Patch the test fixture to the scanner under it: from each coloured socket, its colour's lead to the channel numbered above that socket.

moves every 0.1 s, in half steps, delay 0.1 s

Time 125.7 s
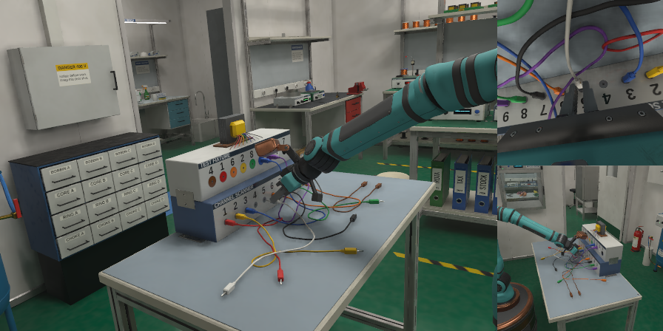C515 R511610539440568543441500419012

R488496506
R483498510
R482498512
R482496512
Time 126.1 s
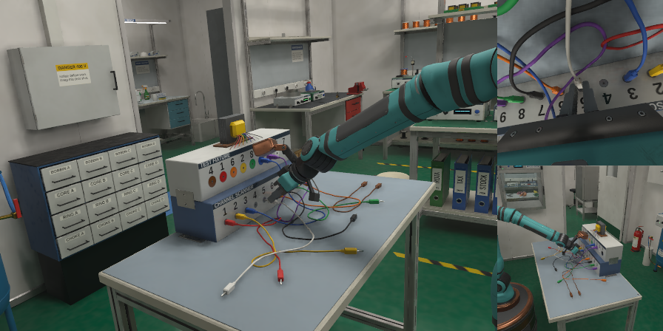C515 R509610540441568544441500420012

R479498512
R482498512
R482498512
hold
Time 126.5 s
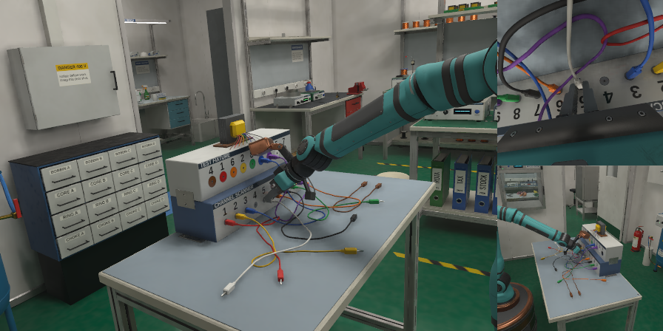C515 R506610542441568544441500420012

R488498506
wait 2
R496498502
R501498498502500504512
R502498497
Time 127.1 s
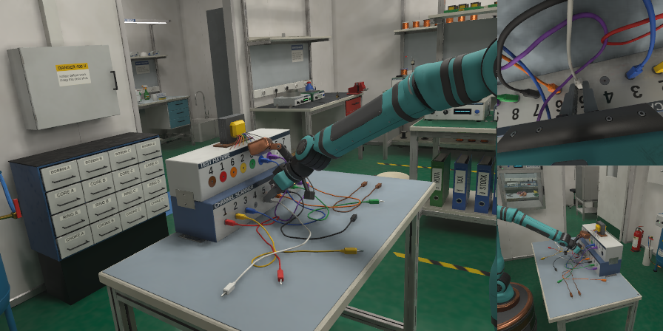C515 R506610543441569543441500419012

hold
hold
R503492495
R510474493500502500500
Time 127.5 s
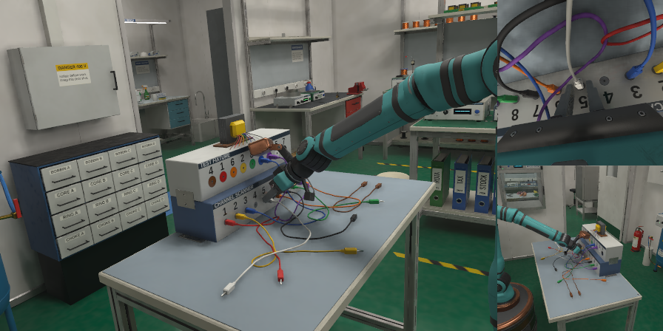C515 R506610542440567544441500419024

R524448490500504500500
R554420496500516497500
R585406508496528495500
R611408527493544493500
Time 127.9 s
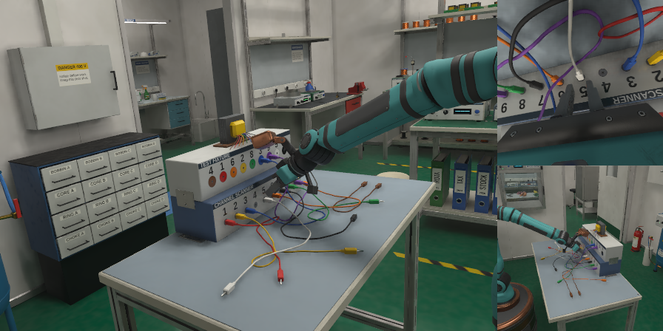C515 R510603541442568545438500421024

R626422543491554491500
R636438554490564490500
R644448563489568492500
R649462566487572491500
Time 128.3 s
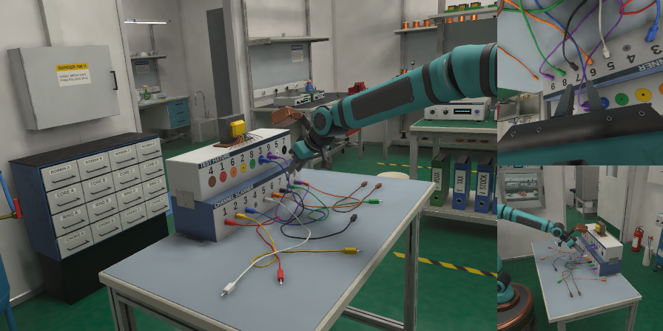C515 R531589548460573556418499443024

R654476567486574492500
R654494567485574494500
R652508566485574497500
R650524565485572497500
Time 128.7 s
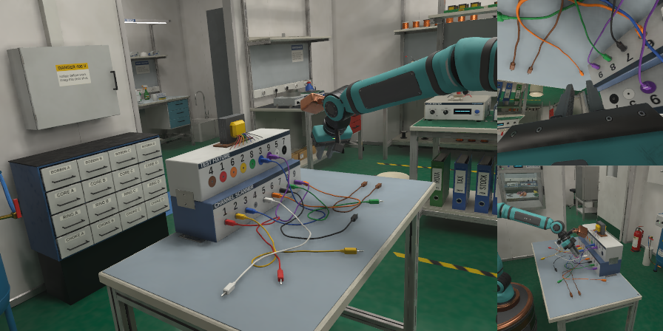C515 R557584560489579560401499483024

R647538562487572498500
R641552560486570500500
R636562557486566502500
R621570551488558504500
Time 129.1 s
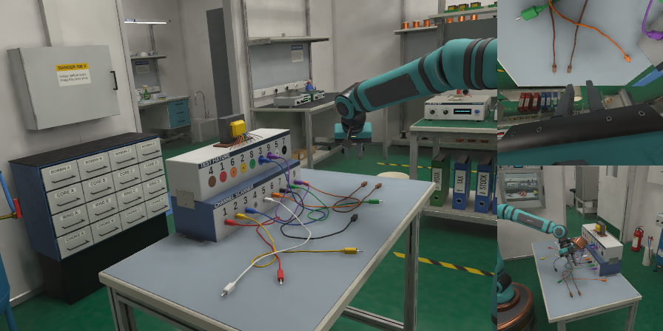C515 R583590571514584552404499527024

R604574544490550503500
R572570529493536500500
R544560517496522499500
R519538504498510499500
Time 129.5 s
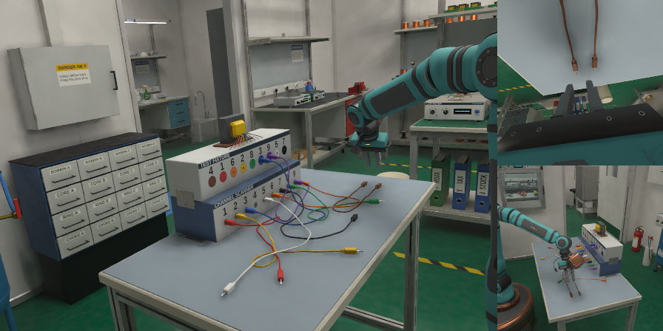C515 R601601579525588541416499554024

R507516500
hold
hold
hold
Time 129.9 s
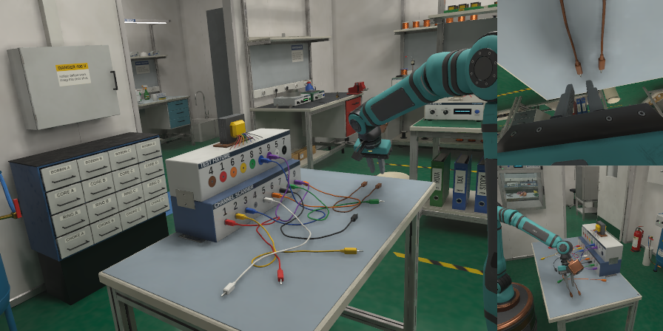C515 R604607581528588538420500559024

hold
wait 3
R503504500510502493500
R505510503520502485500
R507522507535504475500
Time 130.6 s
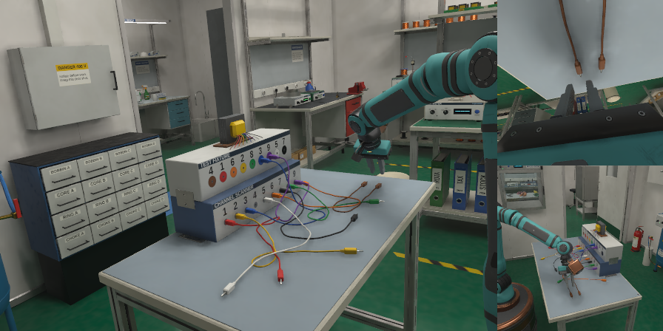C515 R605608581530586540420500560024

R507530510541502470500
R504540508536502474500
R502544504523500482500
R502540501
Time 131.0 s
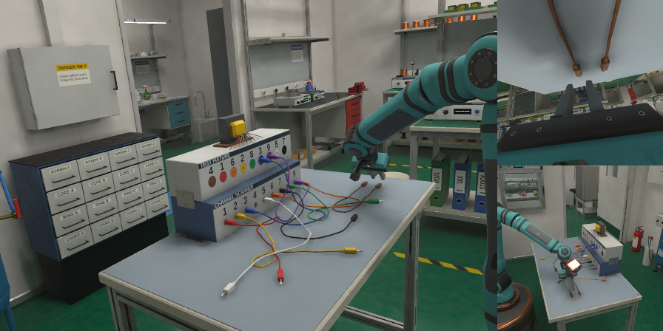C515 R606614583544570557421500561024

R501530498504500498500
R500516497
R500504497502500501476
hold
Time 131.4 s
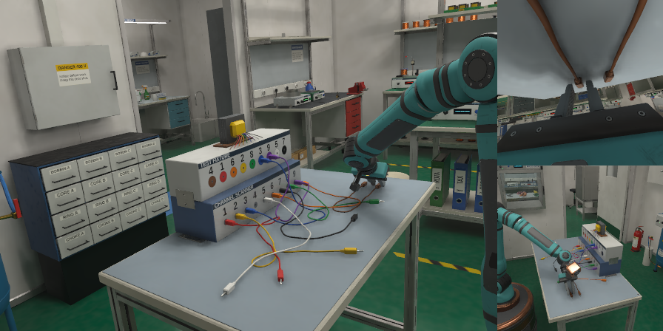C515 R606620583545567559421500561024

hold
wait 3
R515482482500496500500
R533468464500492500500
R560460432500482500500
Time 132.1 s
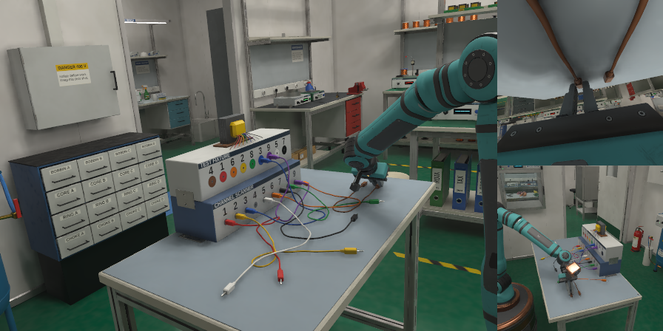C515 R606619583545567559421500561012

R576464407500474500500
R573466383500464500500
R558464370500458500500
R526458369500456500500
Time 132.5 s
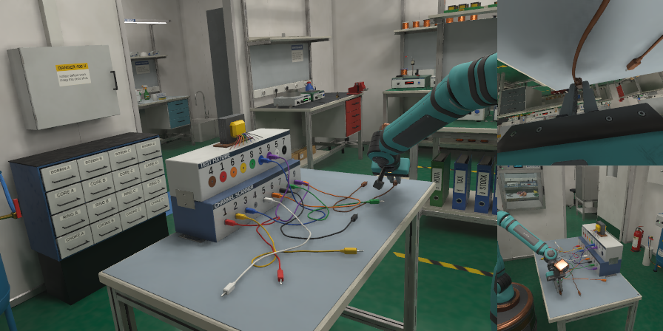C515 R618613568536567565413500549012

R498454374500454500500
R469446380500454500500
R447438384500452500500
R424432390500450500500
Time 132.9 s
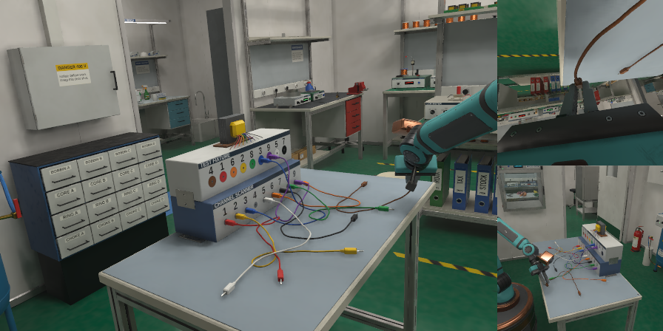C515 R621607548519567572403500526012

R403430397500446500500
R385432406499446502500
R370436418499446502500
R359442430499448502500
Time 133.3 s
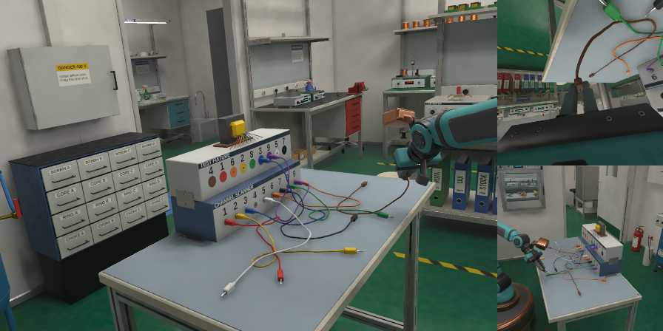C515 R605594527494567574400501492012

R350448443499448502500
R343458455498450503500
R338466466496452502500
R335476477499452502500
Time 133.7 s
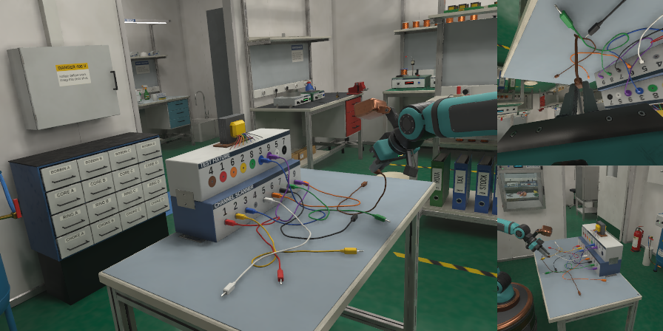C515 R579584516472567569408501462012

R333486487499454502500
R332500499499456502500
R335514511497458500500
R339528523497462500500
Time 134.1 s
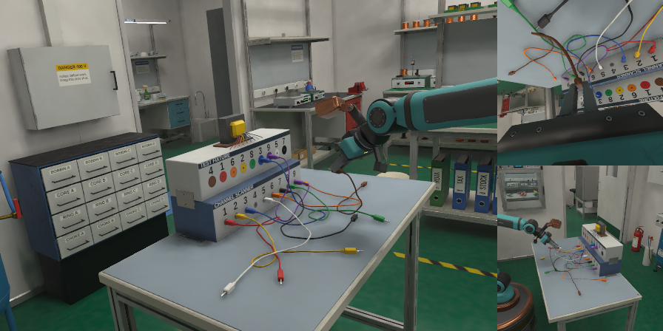C515 R551581513455567559421501438012

R347542536499466502500
R356556548499472502500
R366570557499478502500
R384582557499486502500
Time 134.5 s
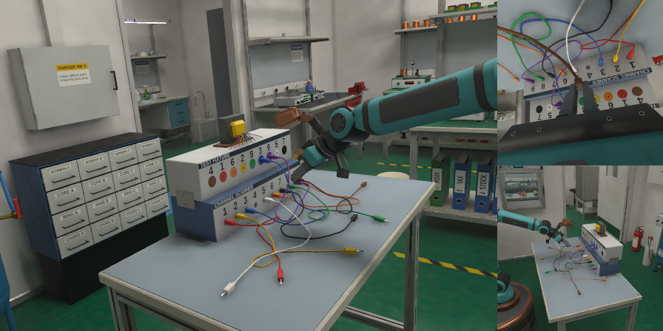C515 R523588518443567548436501423012

R406590553
R435588540
R464578523
R486554510
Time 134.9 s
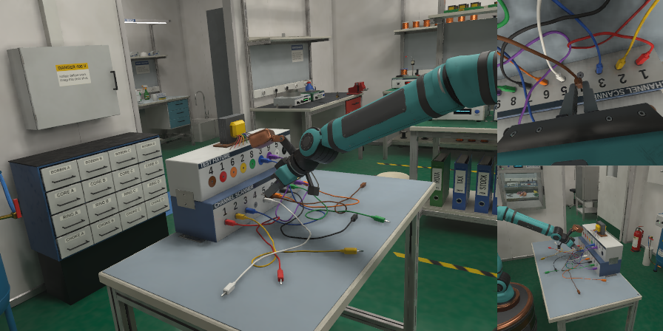C515 R506603528440567544441500419012

hold
R500508500
R501500498
hold
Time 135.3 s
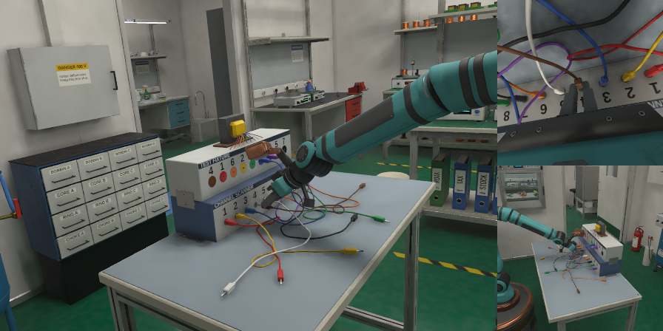C515 R504610529440567544441500419012

hold
hold
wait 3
R495498504
R489498509
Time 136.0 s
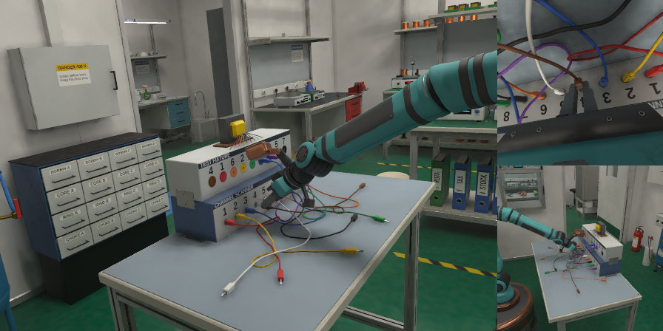C515 R504610529440567544441500419012

R484498513
R481496513
R482496512
R481498513
